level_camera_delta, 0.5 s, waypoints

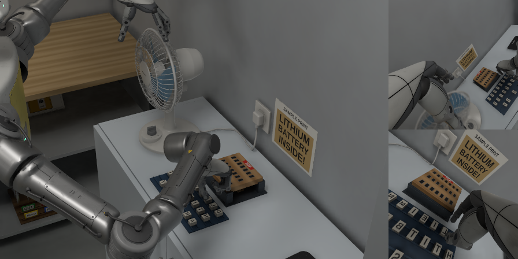R 63 1125 1351, 0 100 0, 89 1 46, 14, tips 15 29 134, 17 72 135, 7 47 80, -11 44 72. L -135 743 1561, 0 100 0, -99 0 -16, 104, tips 9 10 133, 25 -112 135, 6 -113 135, -11 -113 131. Base. Camera 1990, 0 56 83, 100 -1 0

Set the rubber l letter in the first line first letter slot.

R503540499500501500500t501500500i500500500m500500501r500500500 L500500500 B500500500
